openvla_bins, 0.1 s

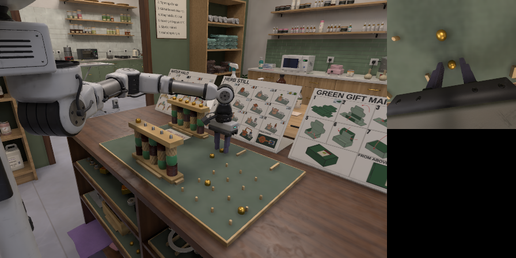R 114 78 907, -1 93 36, -69 -27 67, 36. Base. Camera 431, 1 -93 -36

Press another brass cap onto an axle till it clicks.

128 128 128 128 128 128 84 128 128 128
